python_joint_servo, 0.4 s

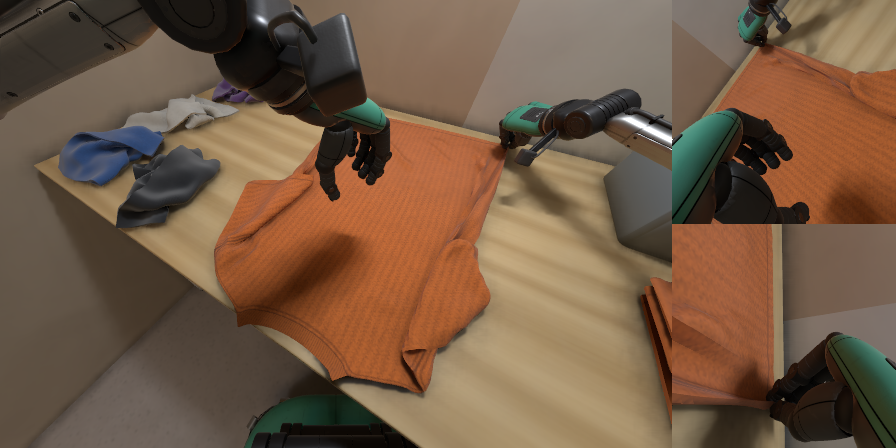R joints 88 63 -71 77 56 -38 -14, 732 -448 25, 38 -45 -81, 87 48 14, 0, tips 14 43 124, 22 52 126, 5 44 124, -13 47 121, -27 49 109. L joints 108 39 -70 122 83 -74 30, 443 -21 147, 1 -1 -100, -57 82 -1, 42, tips 15 -18 124, 21 -75 125, 4 -75 125, -12 -76 122, -28 -78 109. Torso joints 124. Base. Head 0 34. Camera 213 1 347, 62 0 -78, 0 -100 0
right.servo_j([1.531, 1.095, -1.237, 1.348, 0.986, -0.658, -0.237])
right.gripper.move(0.000)
right.move_thumb(0.014, 0.043, 0.124)
right.move_index(0.022, 0.052, 0.126)
right.move_middle(0.005, 0.044, 0.124)
right.move_ring(-0.013, 0.047, 0.121)
right.move_little(-0.027, 0.049, 0.109)
left.servo_j([1.886, 0.676, -1.221, 2.131, 1.447, -1.295, 0.524])
left.gripper.move(0.042)
left.move_thumb(0.015, -0.018, 0.124)
left.move_index(0.021, -0.075, 0.125)
left.move_middle(0.004, -0.075, 0.125)
left.move_ring(-0.012, -0.076, 0.122)
left.move_little(-0.028, -0.078, 0.109)
torso.move(0.124)
base.move(0.000, 0.000, 0.000)
head.move(-0.001, 0.601)

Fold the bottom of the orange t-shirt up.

right.servo_j([1.525, 1.105, -1.235, 1.359, 0.974, -0.654, -0.223])
right.move_thumb(0.021, 0.083, 0.098)
right.move_index(0.018, 0.025, 0.112)
right.move_middle(0.005, 0.036, 0.118)
right.move_ring(-0.013, 0.046, 0.121)
right.move_little(-0.028, 0.049, 0.109)
left.servo_j([1.886, 0.675, -1.222, 2.130, 1.446, -1.295, 0.525])
left.move_index(0.021, -0.076, 0.125)
left.move_middle(0.004, -0.076, 0.125)
left.move_little(-0.028, -0.077, 0.109)
base.move(0.000, -0.002, 0.005)
